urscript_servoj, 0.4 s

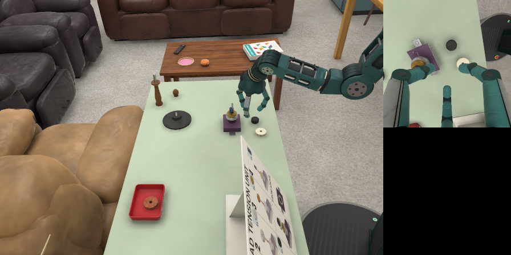R joints -7 17 90 -24 -73 -143, 535 12 103, 2 -1 -100, -87 49 -2, 55, tips 0 -36 153, 31 18 152, -31 18 152. Torso joints 813. Base. Camera 294 960 844, 36 -67 -65, -91 -41 -7
servoj([-0.1243, 0.2912, 1.5721, -0.4195, -1.2786, -2.4995])
rq_move(161)
set_thumb([0.000, -0.036, 0.153])
set_index([0.031, 0.018, 0.152])
set_middle([-0.031, 0.018, 0.152])
set_torso([0.813])
set_base([0.000, 0.000, 0.0000])

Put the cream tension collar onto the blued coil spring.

servoj([-0.1535, 0.1483, 1.5806, -0.4238, -1.1644, -2.4555])
set_thumb([0.000, -0.035, 0.153])
set_index([0.030, 0.018, 0.152])
set_base([0.000, 0.000, 0.0002])
